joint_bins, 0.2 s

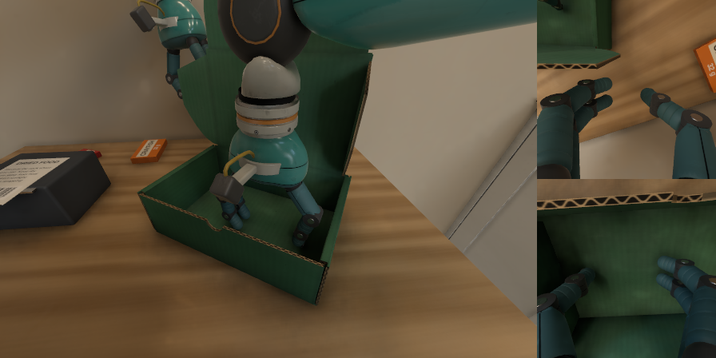R joints 88 21 -82 91 77 -80 13, 390 61 18, 2 0 -100, 23 97 1, 73, tips 0 -46 145, 12 43 146, -12 44 146. L joints 85 50 -61 61 94 -95 -75, 571 236 139, -13 -15 -98, 23 96 -18, 33, tips 0 25 145, 12 -24 146, -12 -24 147. Torso joints 472. Base. Head 12 35. Camera 193 18 240, 80 17 -57, 21 -98 0

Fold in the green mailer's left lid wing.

128 128 128 128 128 128 128 147 128 128 128 128 128 128 128 128 128 128 128 128 129 128 128 129 65 128 128 128 128 128 128 128 128 128 128 128 128 128 128 128
